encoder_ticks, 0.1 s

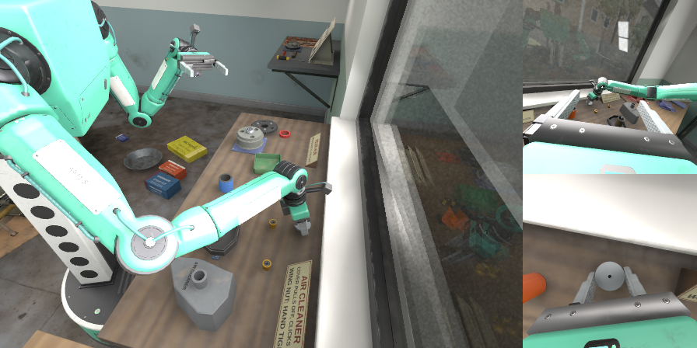R joints 45 33 -55 77 -137 74 36, 700 -265 769, 28 -1 -96, -2 -100 0, 51. L joints 5 17 1 140 -103 67 -20, 449 105 1117, 44 -90 -7, -89 -44 14, 110. Torso joints 673. Camera 478 -768 1414, 13 75 -64, 99 -15 2
2560,2423,1423,2929,494,2891,2460,51,2105,2243,2056,3637,871,2809,1825,110,673

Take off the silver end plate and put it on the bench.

2551,2416,1418,2909,488,2872,2455,48,2105,2243,2056,3637,871,2809,1825,110,673
